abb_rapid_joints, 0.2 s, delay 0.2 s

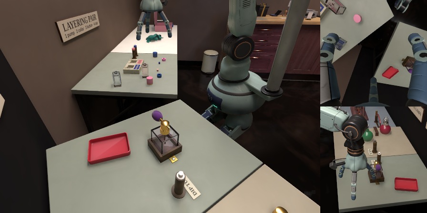R joints 13 -3 96 2 77 -103, 386 -84 308, 0 0 -100, 0 100 0, 142, tips 0 -82 147, 71 41 147, -71 41 147. Torso joints 192. Base. Camera 598 667 473, -25 -76 -59, -95 32 0
MoveAbsJ [13.0,-2.8,95.9,2.5,76.6,-103.4], vmax, fine, tool0;
g_MoveTo 142.1;
Set_thumb [0.0,-81.8,146.7];
Set_index [70.7,40.7,146.8];
Set_middle [-70.7,40.7,146.8];
Set_torso [192.4];
Set_base [0.0,0.0,0.0];

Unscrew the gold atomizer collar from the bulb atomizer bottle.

MoveAbsJ [12.9,-2.9,96.0,2.4,76.6,-103.2], vmax, fine, tool0;
Set_base [0.7,42.9,4.5];
